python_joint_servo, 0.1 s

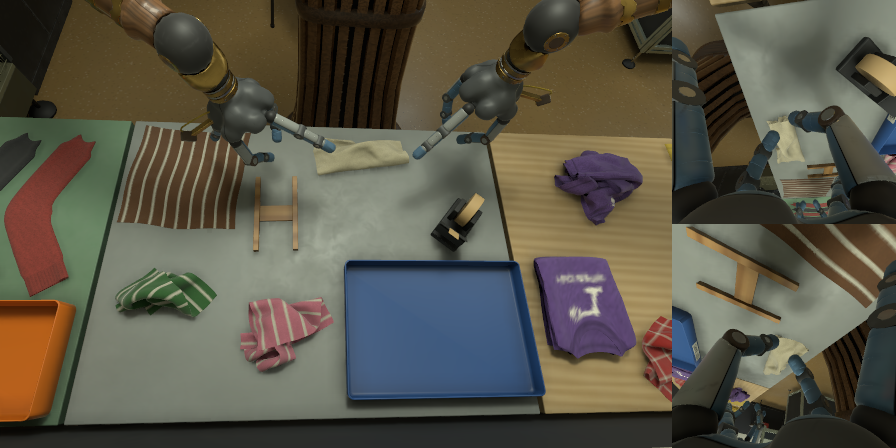R joints 77 74 -123 128 69 -59 -108, 437 -217 128, -1 37 -93, -95 28 12, 27, tips 0 -23 179, 146 0 157, 0 23 179, -146 0 157. L joints 54 94 -137 138 54 -48 -48, 383 201 136, -1 -17 -98, 78 62 -12, 26, tips 0 22 179, 143 0 160, 0 -23 178, -142 0 161. Torso joints 479. Base. Camera 890 -125 800, -37 7 -93, 1 100 7
right.servo_j([1.350, 1.286, -2.138, 2.239, 1.209, -1.022, -1.883])
right.gripper.move(0.027)
right.move_thumb(0.000, -0.023, 0.179)
right.move_index(0.146, 0.000, 0.157)
right.move_middle(0.000, 0.023, 0.179)
right.move_ring(-0.146, 0.000, 0.157)
left.servo_j([0.947, 1.638, -2.386, 2.413, 0.934, -0.832, -0.829])
left.gripper.move(0.026)
left.move_thumb(0.000, 0.022, 0.179)
left.move_index(0.143, 0.000, 0.160)
left.move_middle(0.000, -0.023, 0.178)
left.move_ring(-0.142, 0.000, 0.161)
torso.move(0.479)
base.move(0.000, 0.000, 0.000)

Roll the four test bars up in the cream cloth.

right.servo_j([1.303, 1.288, -2.139, 2.250, 1.167, -1.056, -1.844])
left.servo_j([0.910, 1.649, -2.399, 2.410, 0.925, -0.825, -0.887])
left.move_thumb(0.000, 0.023, 0.179)
left.move_index(0.147, 0.000, 0.156)
left.move_middle(0.000, -0.023, 0.179)
left.move_ring(-0.146, 0.000, 0.157)
